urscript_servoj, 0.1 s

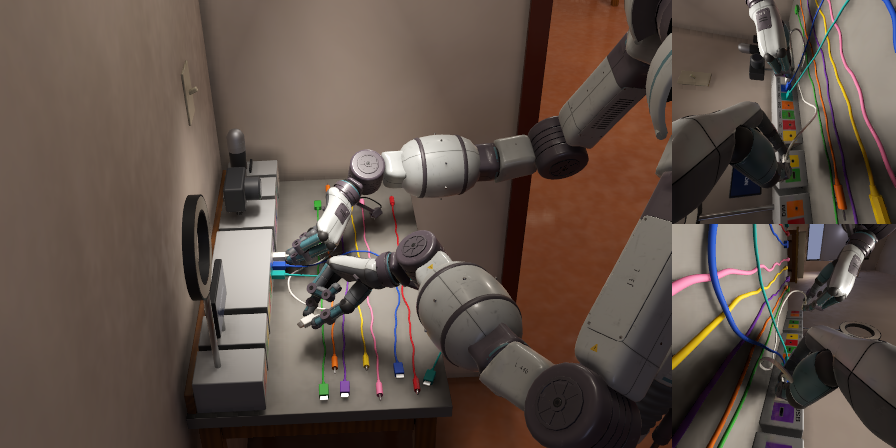R joints 28 21 -26 82 85 -43 -127, 748 -61 40, 80 28 -53, -24 96 13, 0, tips 23 48 152, 26 68 154, 9 56 78. L joints 35 44 -62 113 -17 -59 18, 638 172 83, 60 48 -64, -69 71 -11, 3, tips 18 -41 153, 24 -75 155, 9 -56 79. Torso joints 563. Base. Camera 327 1274 1084, 19 -80 -57, -98 -21 -4
servoj([0.4865, 0.3714, -0.4498, 1.4225, 1.4813, -0.7514, -2.2216]) # right
rq_move(255) # right
set_thumb([0.023, 0.048, 0.152]) # right
set_index([0.026, 0.068, 0.154]) # right
set_middle([0.009, 0.056, 0.078]) # right
servoj([0.6076, 0.7734, -1.0761, 1.9807, -0.2921, -1.0211, 0.3214]) # left
rq_move(248) # left
set_thumb([0.018, -0.041, 0.153]) # left
set_index([0.024, -0.075, 0.155]) # left
set_middle([0.009, -0.056, 0.079]) # left
set_torso([0.563])
set_base([0.000, 0.000, 0.0000])

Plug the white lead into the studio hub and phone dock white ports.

servoj([0.4917, 0.3644, -0.4486, 1.4102, 1.4860, -0.7484, -2.2332]) # right
rq_move(254) # right
set_thumb([0.022, 0.050, 0.151]) # right
set_index([0.025, 0.066, 0.153]) # right
set_middle([0.009, 0.055, 0.083]) # right
servoj([0.6074, 0.7728, -1.0765, 1.9771, -0.2906, -1.0185, 0.3218]) # left
rq_move(255) # left
set_thumb([0.020, -0.048, 0.151]) # left
set_index([0.025, -0.068, 0.153]) # left
